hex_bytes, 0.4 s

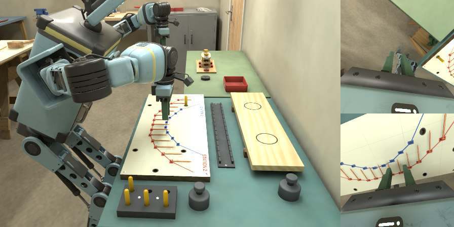R -26 456 898, 0 100 0, -12 0 -99, 30. L -49 383 1516, -1 100 0, 27 0 -96, 21. Base. Camera 1406, -1 45 89, 100 2 0

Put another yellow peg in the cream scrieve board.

724CAA7FE7FF80BA10B92800800800800800800CFF800800800
